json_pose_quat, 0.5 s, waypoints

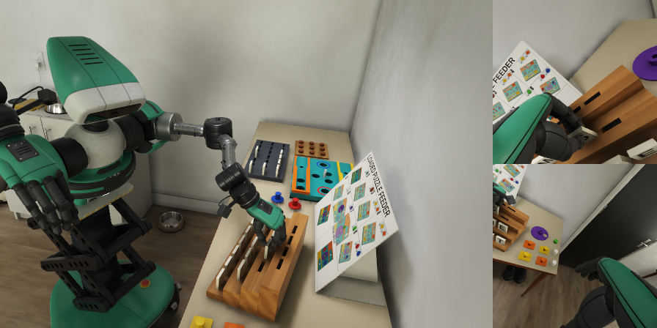R 438 -348 366, 0 0 -100, 100 0 0, 96, tips 15 -12 123, 21 106 124, 4 106 125, -13 107 122, -28 104 102. L 706 47 125, 5 11 -99, -97 -21 -7, 3, tips 14 -36 124, 24 -54 126, 6 -55 125, -10 -42 56, -22 -42 51. Base. Camera 972 -601 755, -42 77 -48, 86 51 7
{"right": {"position": [0.438, -0.348, 0.366], "rotation": [0.001, -0.707, -0.707, 0.001], "gripper": 0.096, "thumb": [0.015, -0.012, 0.123], "index": [0.021, 0.106, 0.124], "middle": [0.004, 0.106, 0.125], "ring": [-0.013, 0.107, 0.122], "little": [-0.028, 0.104, 0.102]}, "left": {"position": [0.706, 0.047, 0.125], "rotation": [0.059, -0.779, 0.624, 0.014], "gripper": 0.003, "thumb": [0.014, -0.036, 0.124], "index": [0.024, -0.054, 0.126], "middle": [0.006, -0.055, 0.125], "ring": [-0.010, -0.042, 0.056], "little": [-0.022, -0.042, 0.051]}, "base": [0.000, 0.000, 0.000]}

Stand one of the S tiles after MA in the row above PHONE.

{"right": {"rotation": [0.000, -0.707, -0.707, 0.000]}, "left": {"position": [0.706, 0.047, 0.119], "rotation": [0.061, -0.777, 0.626, 0.015], "gripper": 0.000, "thumb": [0.017, -0.049, 0.120], "index": [0.022, -0.046, 0.123], "middle": [0.005, -0.049, 0.122], "ring": [-0.011, -0.042, 0.056]}}
